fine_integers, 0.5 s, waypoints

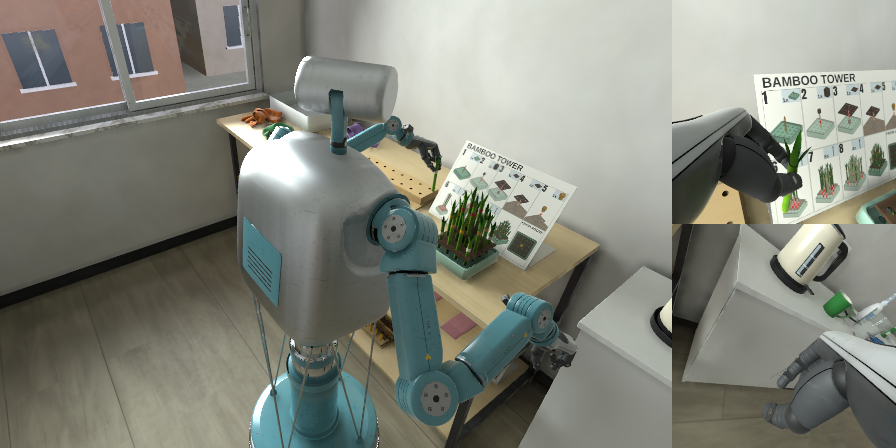R 324 -500 59, 0 0 -100, 82 -57 0, 13, tips 15 27 124, 15 67 125, 7 44 74. L 644 169 200, -3 -71 -71, -100 4 0, 1, tips 15 -35 124, 16 -56 125, 7 -45 63. Base. Camera -452 -688 879, 50 65 -57, 81 -59 2
32409,-50025,5927,27812,14582,-94,1280,1525,2739,12382,1486,6668,12544,651,4370,7394,64425,16930,20041,17197,-17932,7133,104,1469,-3458,12425,1623,-5645,12538,675,-4480,6296,0,0,0

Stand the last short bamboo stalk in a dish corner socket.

32411,-50029,5927,27814,14588,-86,1317,1537,2731,12384,1489,6678,12546,641,4385,7339,60444,731,20840,13483,-20214,5633,0,1599,-4565,12091,1775,-4640,12205,673,-4486,6294,1,12,0
